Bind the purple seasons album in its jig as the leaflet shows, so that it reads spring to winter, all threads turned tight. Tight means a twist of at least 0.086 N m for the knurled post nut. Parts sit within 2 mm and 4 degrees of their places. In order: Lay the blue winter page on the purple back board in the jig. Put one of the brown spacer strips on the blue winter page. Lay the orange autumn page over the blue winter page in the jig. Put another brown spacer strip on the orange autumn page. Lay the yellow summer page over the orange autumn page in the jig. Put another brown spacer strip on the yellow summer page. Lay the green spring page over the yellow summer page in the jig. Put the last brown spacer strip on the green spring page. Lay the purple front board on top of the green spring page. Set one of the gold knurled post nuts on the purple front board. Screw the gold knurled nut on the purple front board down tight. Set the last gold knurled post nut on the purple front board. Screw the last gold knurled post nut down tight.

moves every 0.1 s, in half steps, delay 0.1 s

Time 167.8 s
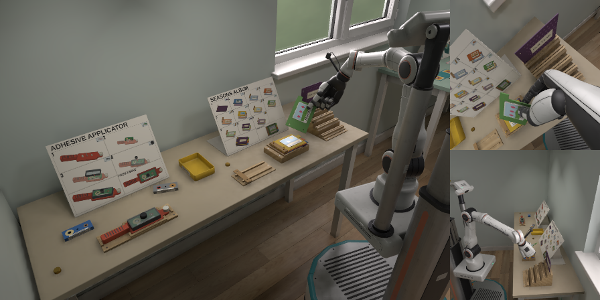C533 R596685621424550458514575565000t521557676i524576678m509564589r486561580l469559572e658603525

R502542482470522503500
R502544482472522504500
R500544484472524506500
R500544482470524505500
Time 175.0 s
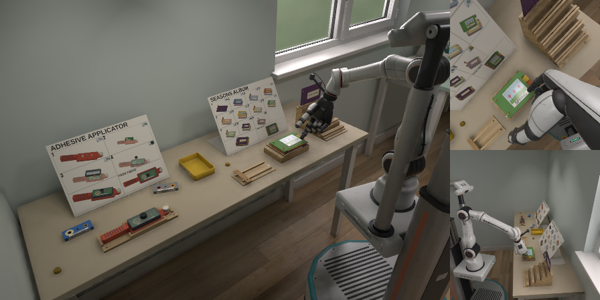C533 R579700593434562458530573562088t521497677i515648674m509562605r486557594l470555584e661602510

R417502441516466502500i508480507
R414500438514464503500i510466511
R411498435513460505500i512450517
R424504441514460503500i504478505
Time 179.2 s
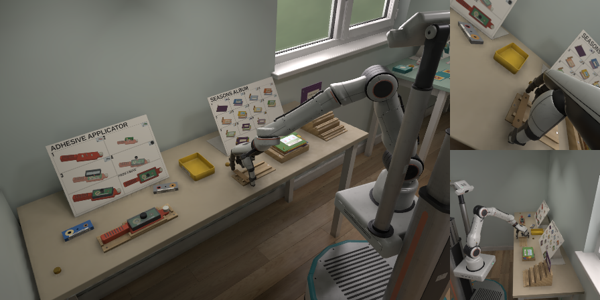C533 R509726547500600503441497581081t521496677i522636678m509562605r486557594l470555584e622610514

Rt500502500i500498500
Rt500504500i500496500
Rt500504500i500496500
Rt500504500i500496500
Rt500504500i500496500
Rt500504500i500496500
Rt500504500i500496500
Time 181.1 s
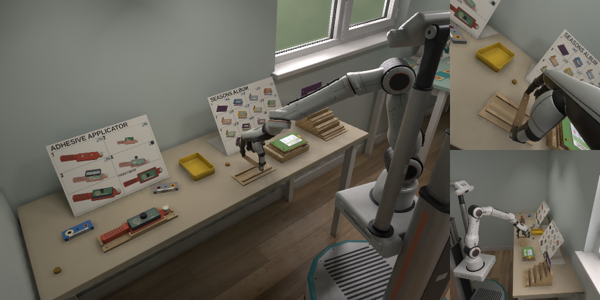C533 R525713562499600502441498581069t521505676i521627678m509562592r486558582l470558574e640604515

R576472570m500502498r500502498l500501499
R576476570
R572484569
R569492566m500500499r499502499
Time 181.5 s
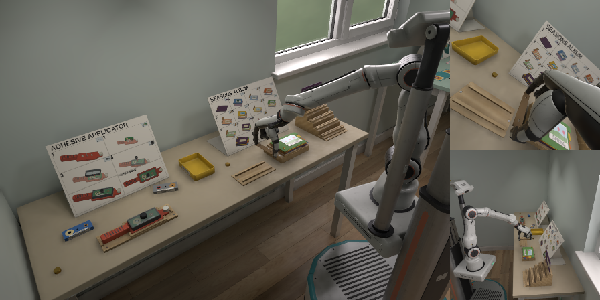C533 R541708577499600502441498581070t521505676i521627678m509564590r486560580l469559572e652602514

R567498563
R564500559
R556500550
R546500540
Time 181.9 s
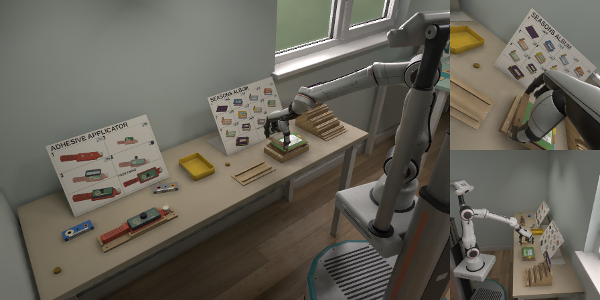C533 R554708590499600502441498581070t521505676i521627678m509564589r485561580l469559572e657602513

R525498523
R510498509
hold
hold
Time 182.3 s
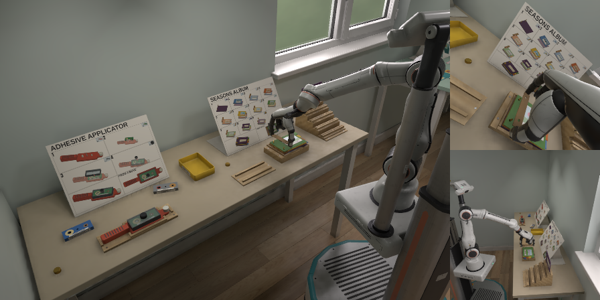C533 R557708593499600502441498581070t521505676i521627678m509564589r485561580l469559572e658602512

hold
hold
hold
hold
R499508498
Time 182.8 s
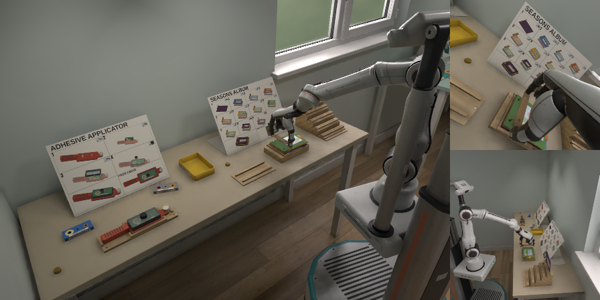C533 R557708593500600502441498581070t521505676i521627678m509564589r485561580l469559572e658602512

R493516496
R491520496502502499500
R491516496
R495510497
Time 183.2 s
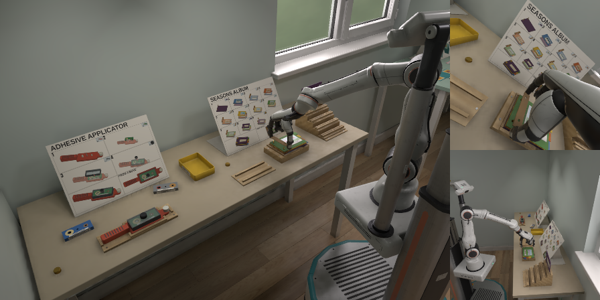C533 R556712592500600503442498581070t521505676i521627678m509564589r485561580l469559572e655602514

hold
hold
hold
R504500499502500499500
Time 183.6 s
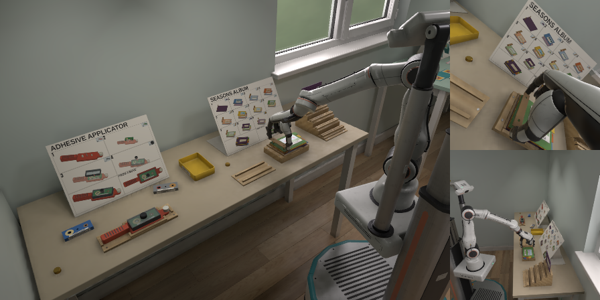C533 R555713592500600503442498581070t521505676i521627678m509564589r485561580l469559572e655602514

R504502499
R504502499
R502504500
R502504500
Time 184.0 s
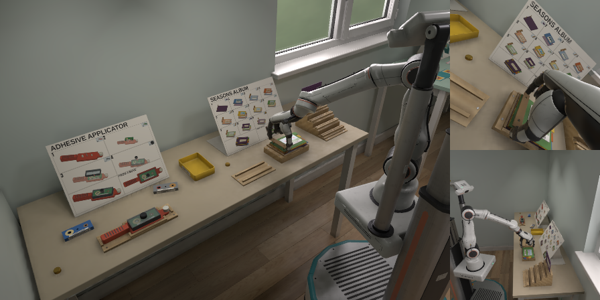C533 R555713592501600504442497581070t521505676i521627678m509564589r485561580l469559572e654602514

R502504500
R502502499
R502502499
hold
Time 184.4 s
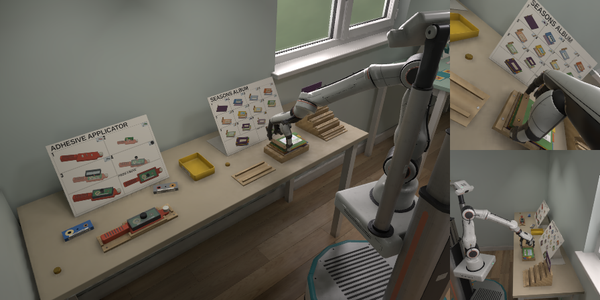C533 R555714592501600504442497581070t521505676i521627678m509564589r485561580l469559572e654602515

hold
hold
R502506500
R502514500t499506500i500494500
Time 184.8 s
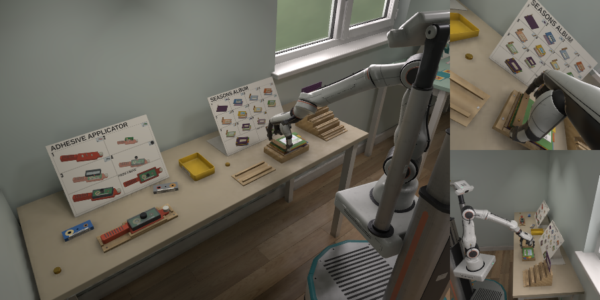C533 R555715592501600504442497581070t521505676i521627678m509564589r485561580l469559572e654602515

Rt500502500i500498500
Rt500499500i500501500
Rt500499500i500502500
Rt500498500i500502500
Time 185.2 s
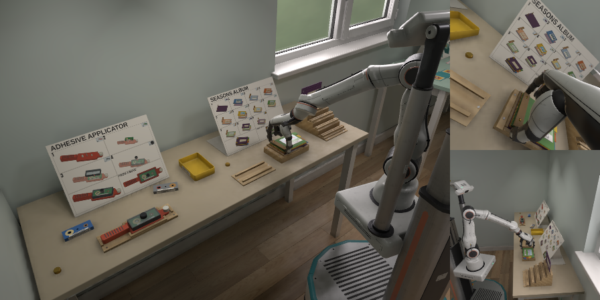C533 R555716592501600504442497581072t521503676i521629678m509564589r485561580l469559572e653602515

Rt500497500i500502500
Rt500494500i500505500m500499503r500499502l500499502
Rt500496500m500499508r500500505l500499504
Rm500497510r500497508l500498504
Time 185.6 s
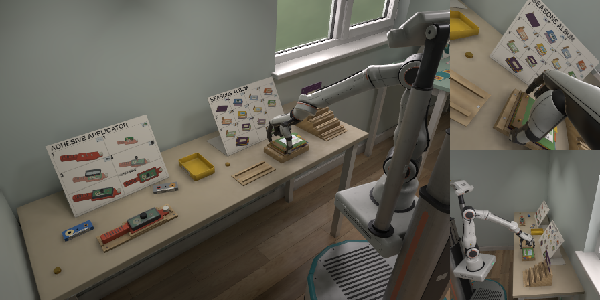C533 R555717592501600504442497581079t521498676i521633678m509563592r485560582l468558574e653602515

Rm500499510r500499504l501498508
Rm500500508r501496506
R502488500r501497505l501501504
R502478500m500500503l501500502
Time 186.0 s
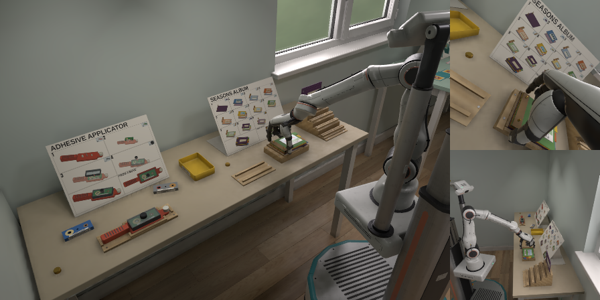C533 R555716592501600504442497581079t521498676i521634678m509562604r486556590l469557582e653602515

R506468501r500500503l501499502
R508462502l500499501
R509464504r499501502l500499501
R509472504
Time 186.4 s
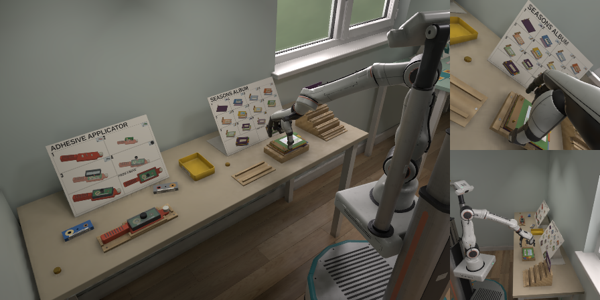C533 R556709592501600504442497581079t521498676i521634678m509561605r486556593l469556584e657602513

R505482503r500501501l501500501
R503492503
hold
hold
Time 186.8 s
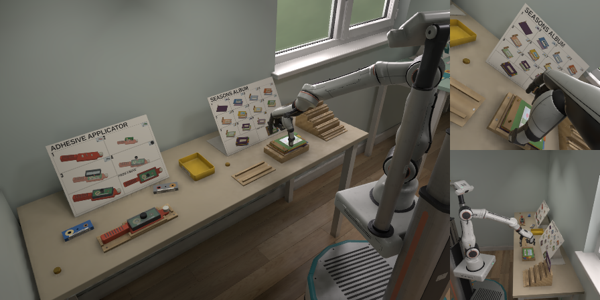C533 R557707593501600504442497581079t521498676i521634678m509561605r486557594l470556584e658602512

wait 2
Rt500499500i502503500m499500506
Rt500494501i506508501m498505530
Rt500490500i509510500m498535560
Rt501489499i509510499m500568562
Rt501493498i507506498m502579538
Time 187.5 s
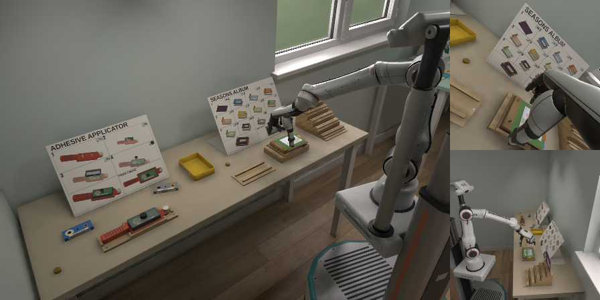C533 R557707593501600504442497581101t521490677i529643678m507579655r486557594l470556584e658602512

Ri504504499m502546511
Rm501524501
Rm500509500
hold
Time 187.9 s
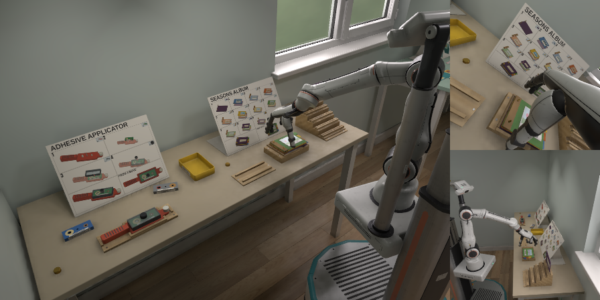C533 R557707593501600504442497581137t522485675i534649677m509646678r486557594l470556584e658602512

hold
hold
R520488513494500507500t500510502i500494501m500496500
R539476528488500514500t500516502i500488501m500490500
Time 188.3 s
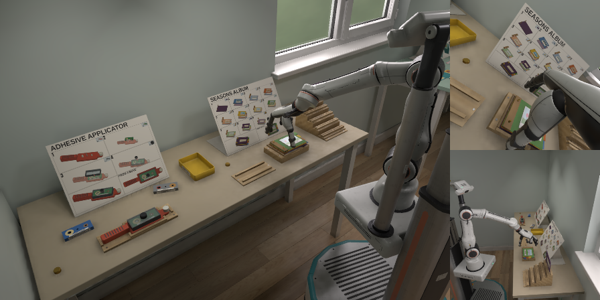C533 R558706594500600503442498581137t522487675i534647677m509648678r486557594l470556584e659602512

R547470536488500518500t500517501i500486500m500489499
R549468536488500518500t499512500i500489500m500489500
R551470537487502520500t499511500i500488500m500488500
R550468539487502520500t500513500i500487500m500488500
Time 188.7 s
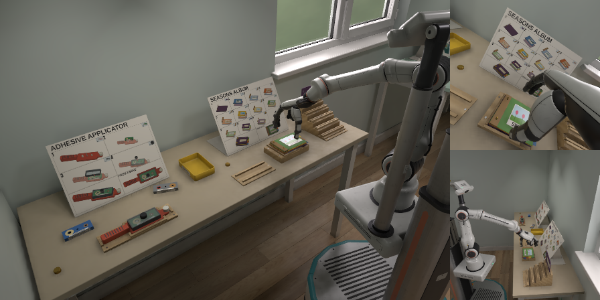C533 R568700601486599493443498582105t521506677i534630678m509633678r486557594l470556584e663602507

R550468539487500520500t500514500i500488500m500488500
R556466542487500521500t500511500i500488500m500488500
R563464548484500523500t500509500i500488500m500488500
R566460553484500525500t500508500i500488500m500488500
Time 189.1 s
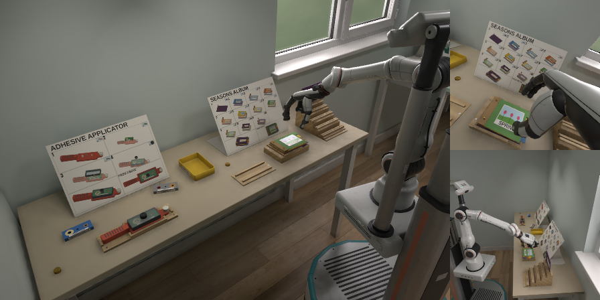C533 R579692610470594483443497582073t521521677i534613678m509617678r486557594l470556584e662602507

R567460553481500526500t500508500i500488500m500488500
R566464551481500526500t500509500i500488500m500488500
R567468553482500524500t500509500i500488500m500488500
R567476553482500522500t500510500i500488500m500488500
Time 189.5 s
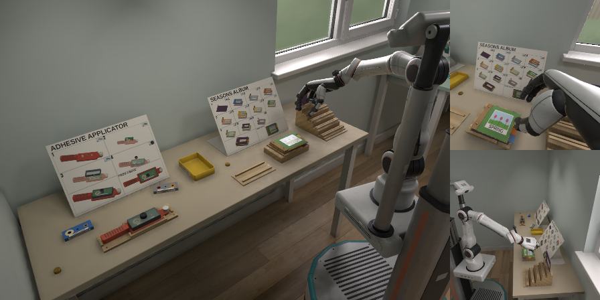C533 R593683621452583471444496583047t521532677i534598678m509602678r486557594l470556584e659602517

R569486556482500522500t500510500i500488500m500488500
R569492556482500522500t500511500i500494500m500488500
R569496556483500521500t500509500i500496500m500495500
R570500558483500521500t500504500m500496500
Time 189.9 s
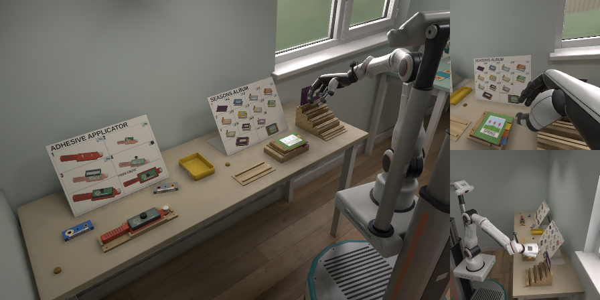C533 R607679633438569463445496584022t521544677i534587678m509588678r486557594l470556584e662605534

R568502558482500522500t500501499i500498499
R569500556482500522500t500504498i499497499m500496499r500500497l500500498
R569500556482500522500t500501500i500501500m500499500r499500500l500499500
R569500556482500522500i500501501l500500501
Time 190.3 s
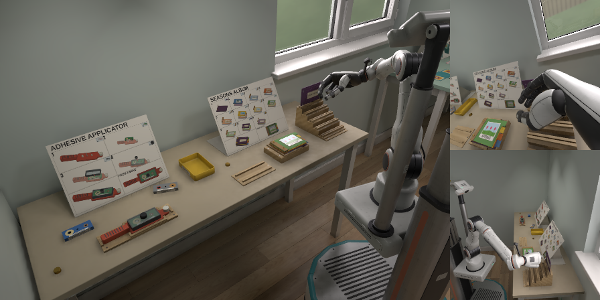C533 R622678646428553455446497584016t522548676i533585677m509585678r486557593l470556583e669613553

R567500555482500522500r500500501
R567500555484500523500m500501500
R565500555484500523500
R565500555483500521500
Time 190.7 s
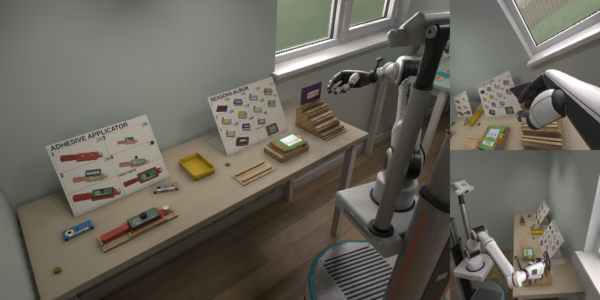C533 R637676658420534450446498584019t521546677i534586678m509586678r486557594l470556585e678626569

R561502554483500521500
R543508551485500521500
R523518549485502519500
R498528545488502518500
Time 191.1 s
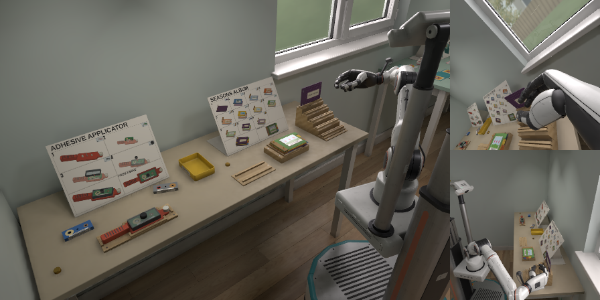C533 R647677670416517448447499585019t521546677i534586678m509586678r486557594l470556585e686644582

R478536542488500516500
R465542541488500514500
R462542540488502514500
R462540540490502514500
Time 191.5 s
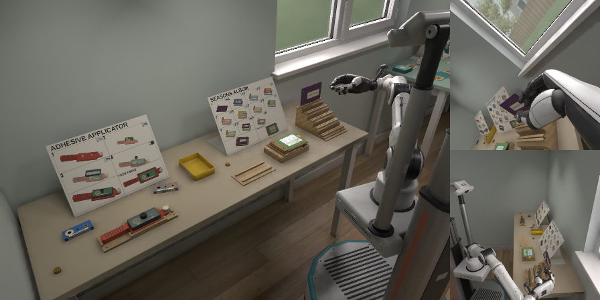C533 R643684680415503447447499585019t521546677i534586678m509586678r486557594l470556585e685660590

R462542540490502514500
R463538534489502512500
R464530522492502508500
R469518511495502505500
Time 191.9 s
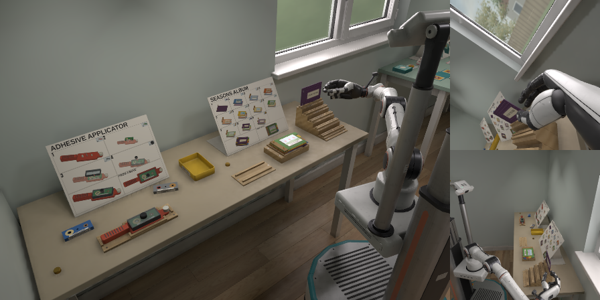C533 R636691687416493447447499585019t521547677i534586678m509586678r486557594l470556585e682677595

R475510500
R485502494
R491498496
hold
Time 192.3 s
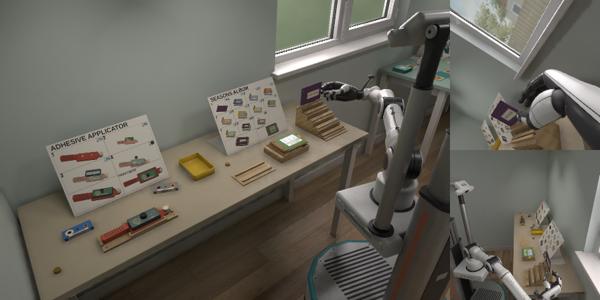C533 R633693687415491448447500585019t521547677i534586678m509586678r486557594l470556585e681675596

R499498498500500500500
hold
R499498498
hold
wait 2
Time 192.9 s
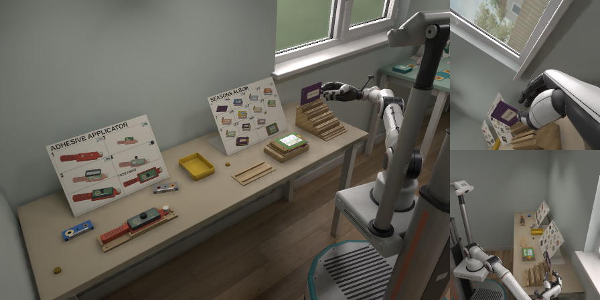C533 R632693687415491448447500585019t521547677i534586678m509586678r486557594l470556585e681675596

R497498495
hold
hold
hold
R490498491
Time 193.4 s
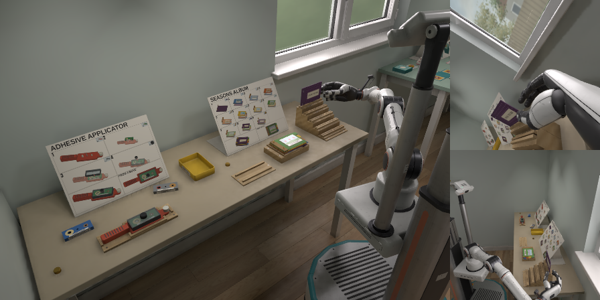C533 R632693687415491448447500585019t521547677i534586678m509586678r486557594l470556585e680674595

R479498485500502500500
R474496481500502498500
R474496481500502498500
R476496482
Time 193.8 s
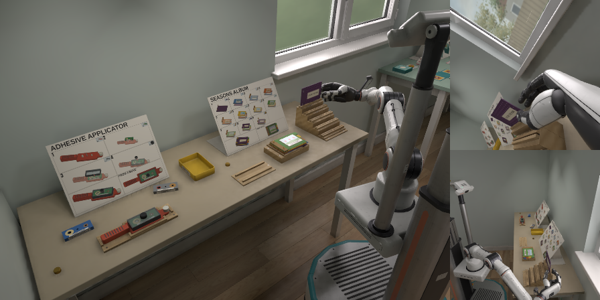C533 R628693684415491449449501586019t521547677i534586678m509586678r486557594l470556585e678665594

R476496482
R479494487
R482496488
hold
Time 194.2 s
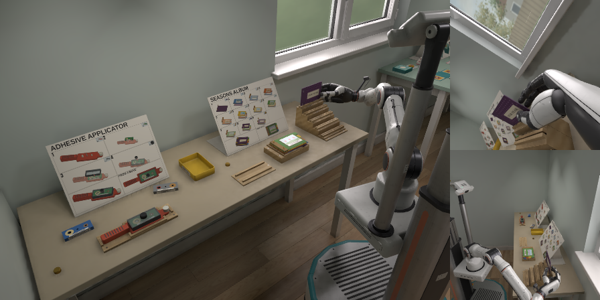C533 R623692682414491449449501586019t521547677i534586678m509586678r486557594l470556585e676660592

hold
hold
R499498498t500505500i500494500m500495500
hold
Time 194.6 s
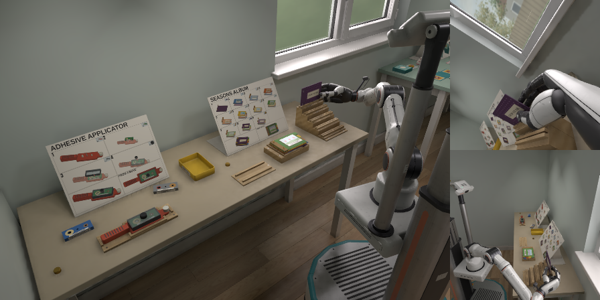C533 R622692681414492449449501586018t521547677i534586678m509586678r486557594l470556585e676660592

Rt500505500i500493500m500495500
Rt500505500i500493500m500495500
Rt500504500i500493500m500495500
Rt500505500i500495499m500495500
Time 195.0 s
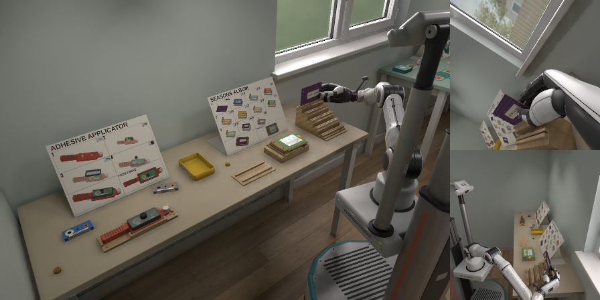C533 R622692681414492449449501586004t522553677i534577679m509579678r486557594l470556585e676660592

Rt500501500m500499500
Rt501515495i498492497m500494497r500500498l500500498
Rt503530487i496485494m499488493r500500496l501500496
Rt505540481i494479491m498483490r500500496
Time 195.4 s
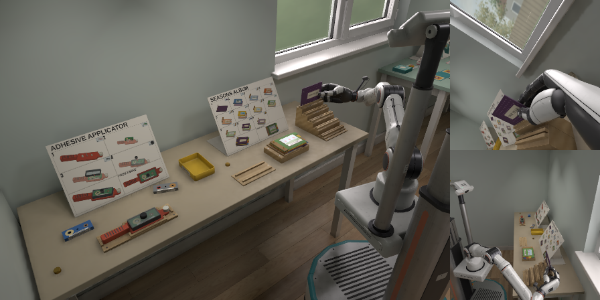C533 R622692681414492449449501586000t522555677i534575678m509576678r486557593l470556584e676660592

Rt505538482r500500496l501501496
R500492498t505538482i494478491m499483491r500500496l501501496
R500482498r500500496
R499468494499500498500i496478490r500501496l500501497
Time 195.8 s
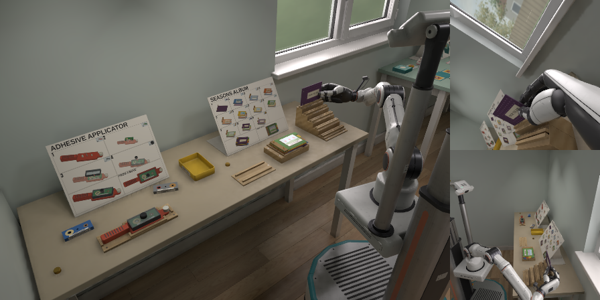C533 R622691681414491449449501586000t520557676i531574679m506575677r486557587l470557578e676659592

R499456485493500494500r500501496l500501497
R497452470486500488500
R494456455482502481500i495480491r499501497l500501497
R487466443477502478500
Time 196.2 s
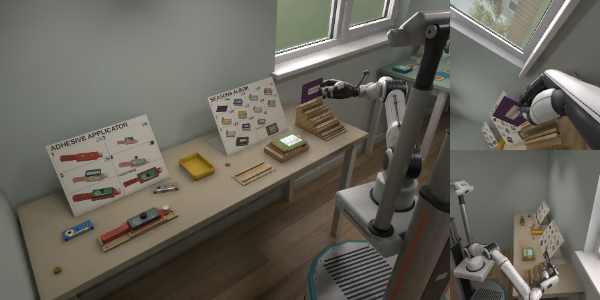C533 R622683677414493450450511586000t521556676i534573678m506575677r486557583l470558575e675644585

R480482436475502477500r499502498l500501498
R473498434473500475500
R471504433473500475500
R471504433473500475500r500502498l500500499
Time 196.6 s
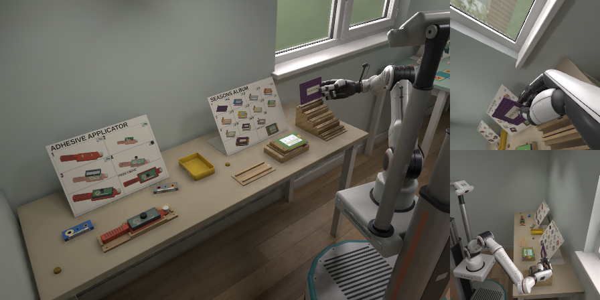C533 R617680663411498454456536582000t520556676i538571678m506575677r486559581l469559573e671627571

R471504433473500475500
R471504433473500475500
R470506435473500475500i490481491
R470506435473500475500
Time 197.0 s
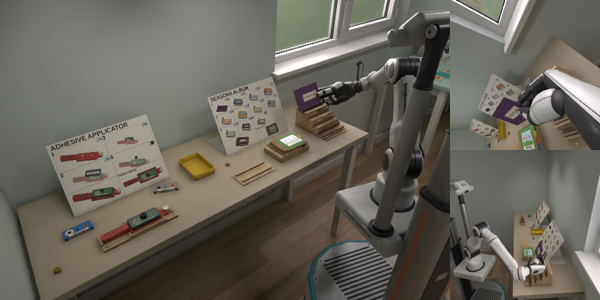C533 R611682649410503456466560573000t520556676i538571678m506575677r486561579l469559572e667616558

R470506435473498475500t508539481i492479490
R470508435473498475500
R471512440473500477500
R476522447473500477500
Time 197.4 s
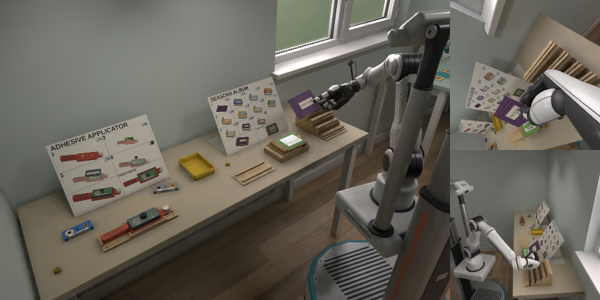C533 R604684635411510456480579558000t519557676i529574678m506575677r486561579l469559572e663609547

R478534456471500475500
R480544462471500475500
R482550465473500477500
R481554467473500477500
